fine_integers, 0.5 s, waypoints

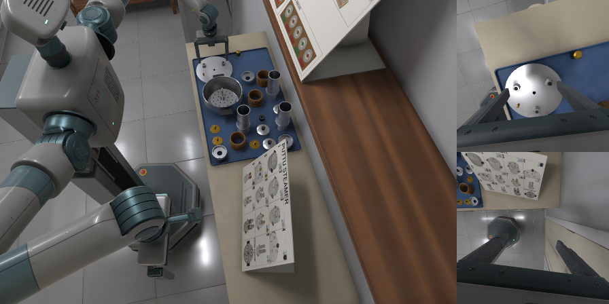R 370 -474 474, 0 0 -100, 0 -100 0, 128. L 426 523 64, 0 0 -100, 100 8 0, 128. Base. Camera 531 -618 1209, -3 47 -88, 100 -1 -4
37023,-47442,47422,-31401,-3,37,12800,42554,52315,6354,21257,23104,-7,12788,0,0,0

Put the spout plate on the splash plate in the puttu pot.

37035,-47433,47415,-31392,-3,38,12800,42521,52288,3083,21248,23085,7,12788,0,-3,0
